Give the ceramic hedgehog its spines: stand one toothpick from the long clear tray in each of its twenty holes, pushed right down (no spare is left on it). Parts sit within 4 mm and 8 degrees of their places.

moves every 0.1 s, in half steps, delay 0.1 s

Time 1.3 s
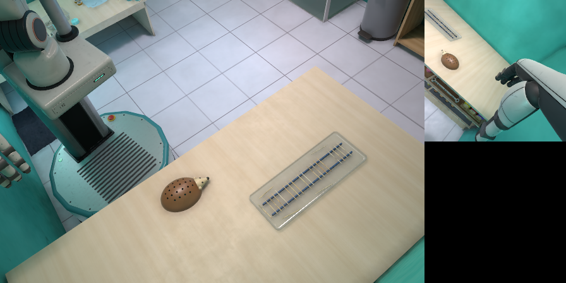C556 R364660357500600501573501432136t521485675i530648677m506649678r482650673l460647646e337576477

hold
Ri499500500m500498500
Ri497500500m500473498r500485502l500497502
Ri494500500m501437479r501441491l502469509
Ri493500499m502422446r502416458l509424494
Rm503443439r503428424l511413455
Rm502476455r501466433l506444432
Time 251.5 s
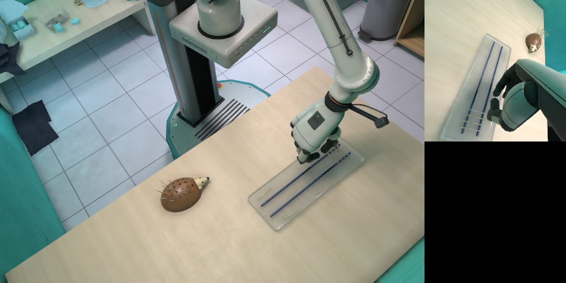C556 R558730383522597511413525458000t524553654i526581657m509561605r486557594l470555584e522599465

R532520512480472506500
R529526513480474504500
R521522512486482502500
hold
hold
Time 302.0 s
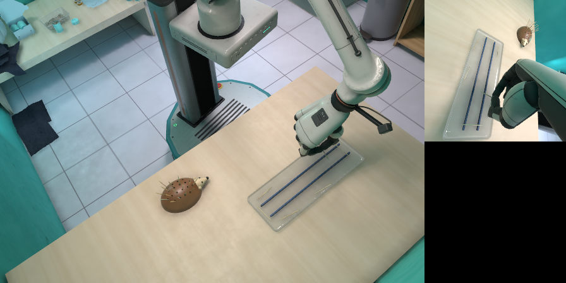C556 R557725385523596519407527476000t524559654i527574657m509562600r486558588l470556580e522602461

R456488491521530492500i501495497r500500499
R454488490521530492500t500504498i500496498
R455488493522528490500r500501500
R455490493520528489500m500500501r500500501
R455492493518530489500
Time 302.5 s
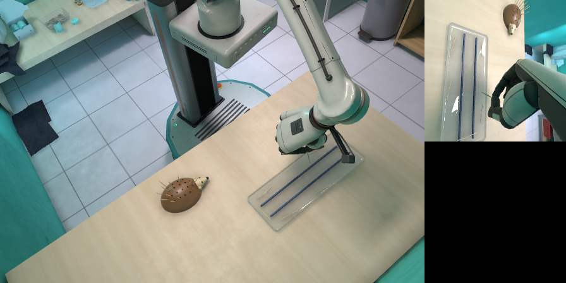C556 R546722383537588529407535510000t524559655i526574657m509561599r486558588l470556580e515607452

R455490493519530487500
R456490495519528487500t501505497i501495497m500501500
R456492495517528486500m500501499r500500499
R456492495517528486500t501506497i501494497
R456490495516528483500t501505498i501496498l500500499
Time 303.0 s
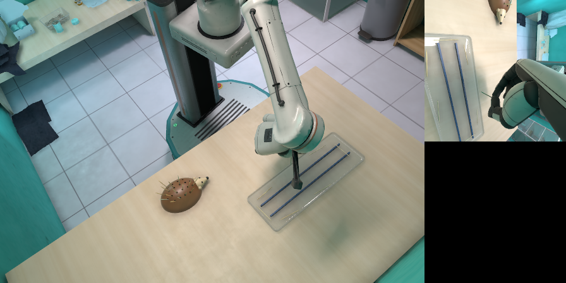C556 R535719381555578531419541542000t524559655i527574657m509562599r486558589l470556580e505612445

R457492498516530483500t501504498
R457494498514530484500i501497498m500500501r500500501l500500501
R457494498512530483500i500496498
R456494500513530482500
R456492500513530482500m500500501
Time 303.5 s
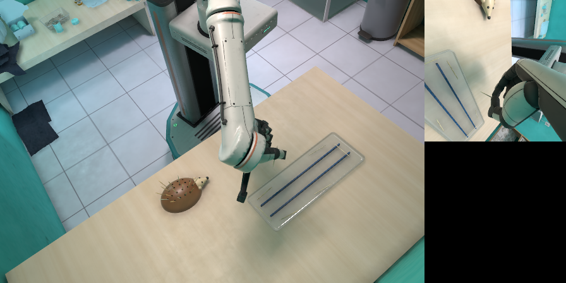C556 R524716379574564522441544568000t525559655i527574657m509562599r486558589l469556581e492615441

R456492500511530481500i501496498
R460494501509530480500
R460494501508530482500m500500501
R460494501507530481500
R460494501507530481500
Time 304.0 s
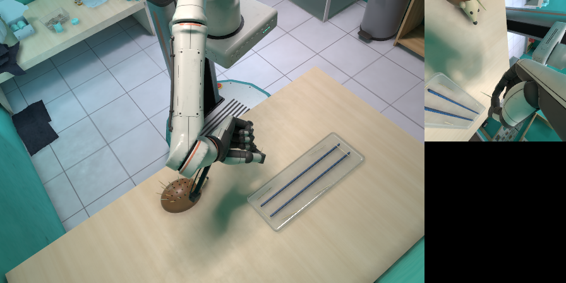C556 R513714377588548504472544585000t525559655i527574657m509562600r486558589l469556581e479616440

R460494501507532481500
R462494502504532482500
R462496502502532481500
R463496503502532481500
R463496503501532483500
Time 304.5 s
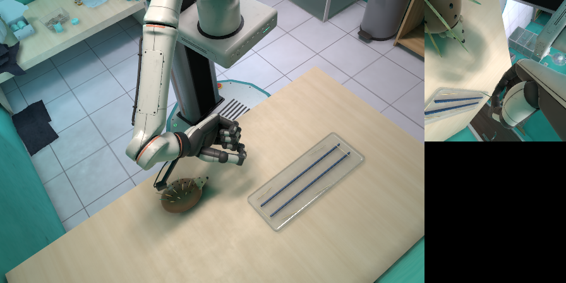C556 R503712375592532478507542591000t525559655i527574657m509562601r486558589l469556581e468615443

R463496503501532483500
R464496501500532485500
R466496502499532484500
R466496502499534484500
R466498502499534484500
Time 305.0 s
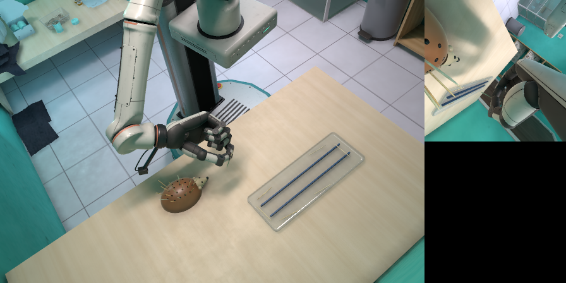C556 R493711374585518451540537584000t525559655i527574657m509562601r486558589l469556581e458612449

R469498501498534486500
R469498501495534487500
R469498501495534487500
R469498501495534487500
R471498500496534489500
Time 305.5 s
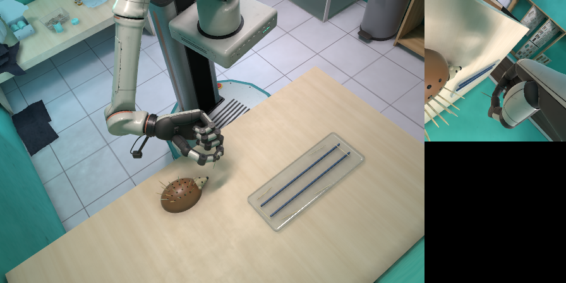C556 R483710372566505425570531564000t525559655i527574657m509562601r486558589l469556581e452610454

R471500500496534489500
R472500498494534489500
R472502498493534490500
R485500500496520494500
R497500503
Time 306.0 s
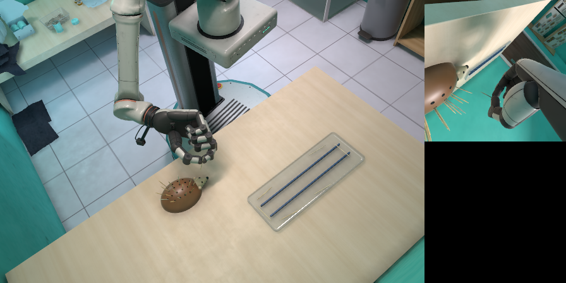C556 R473710370539495408590525537000t525559655i527574657m509562601r486558589l469556581e448608458

hold
hold
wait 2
R504498502
R506498501
hold
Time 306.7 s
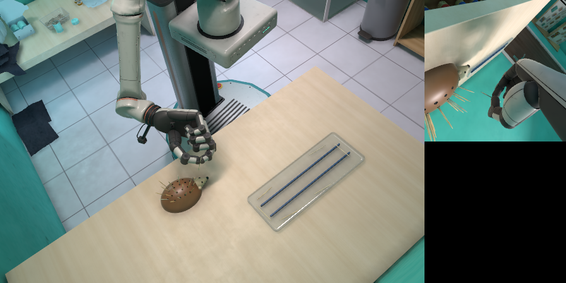C556 R472710370537494407591524534000t525559655i527574657m509562601r486558589l469556581e448608458

hold
R501498503
hold
R495500502498508499500
R483502499497522497500
R476504495494532493500
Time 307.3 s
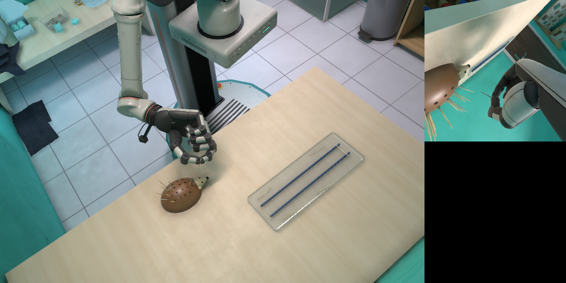C556 R472710370532493406592524530000t525559655i527574657m509562601r486558589l469556581e448608458

R472506494493536492500
R472512494494536493500
R475520493494532493500
R478522494495524496500
R490512498
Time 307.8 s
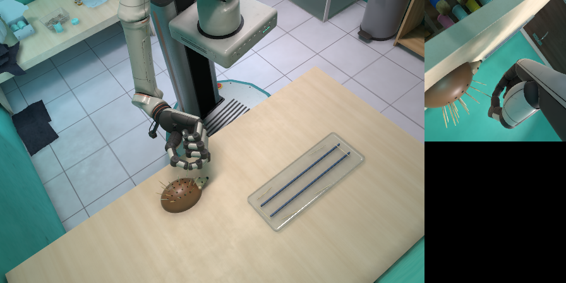C556 R462713367502487401598518500000t525559655i527574657m509562601r486558589l469556581e447611457

hold
hold
hold
R499502502
R497508501
R497510501500498500500
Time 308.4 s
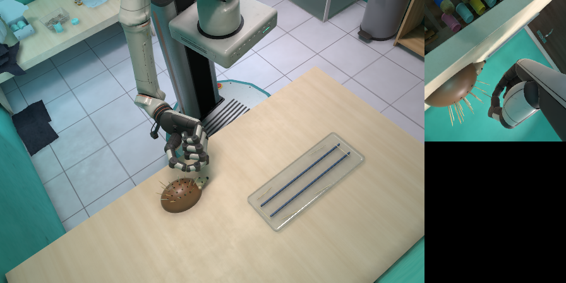C556 R461715367499486401598518497000t525559655i527574657m509562601r486558589l469556581e447612456

R499508502502496501500
R499508502
R499508502
R500508500500498500500
R500508500500496500500
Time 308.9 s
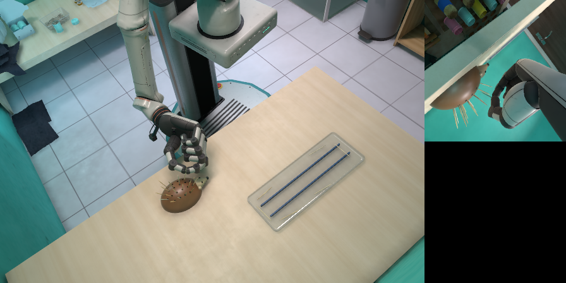C556 R461718367501487401598518499000t525559655i527574657m509562601r486558589l469556581e445615455

R499506502
R499504502
R500502500
R500504500
R500504500
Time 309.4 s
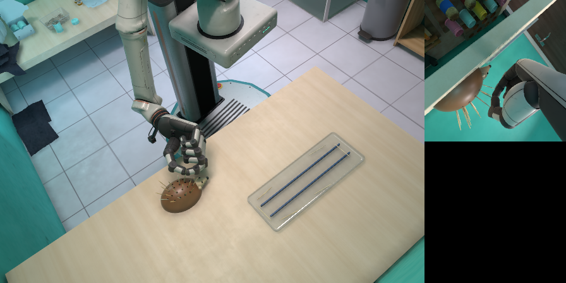C556 R460719367503487401598518501000t525559655i527574657m509562601r486558589l469556581e444617454

R500504500
R500504500
R500506500
R500506500
R500506500
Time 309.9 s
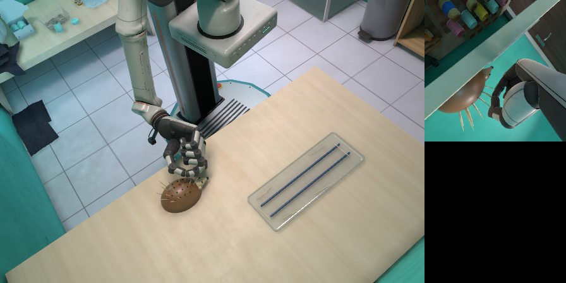C556 R460721366503487401598518501000t525559655i527574657m509562601r486558589l469556581e443618453

R500506500
R500506500
R500506500
R499506502
hold
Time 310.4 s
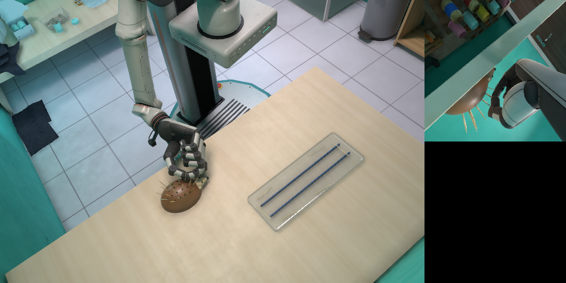C556 R459723366503487401598518501000t525559655i527574657m509562601r486558589l469556581e442620452

hold
R502498501
hold
Rt500503498i500498498m500500501r500500501l501500501
Rt500501499i500499499m500500503r500500503l501500502
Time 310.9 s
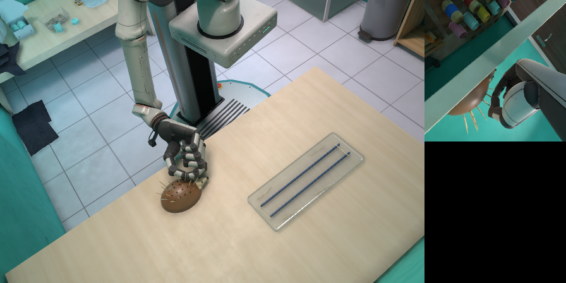C556 R459724366503487401598518501000t525559655i527574657m509562601r486558589l469556581e442620452

Rt500497500i500503500l500500502
Rt500493500i499506500m499500503r500500503l500500502
Rt500494500i499506500m499501502
Rl501500501
Rt500499500m500500501
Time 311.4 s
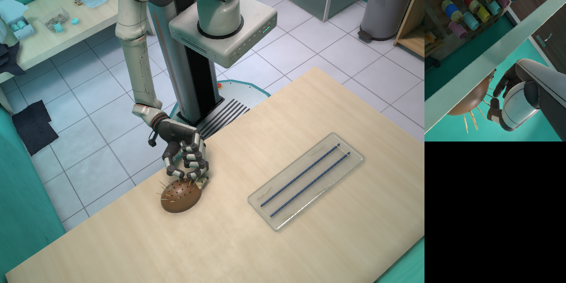C556 R459724366503487401598518501000t524553654i526580657m509562605r486558593l469556584e442620452

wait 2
R502494501
R503490503
R506480505
R507470508
R509464509
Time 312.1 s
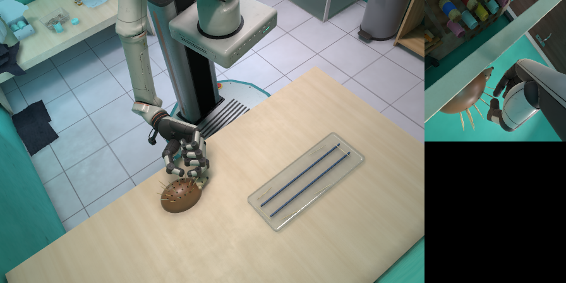C556 R460721366503487401598518501000t524552654i526580657m509562605r486558593l470556584e443618453

R510464507499498502500
R518470508503486503500
R528476511505472504500
R530484512506466507500
R531492510507464508500m499500500
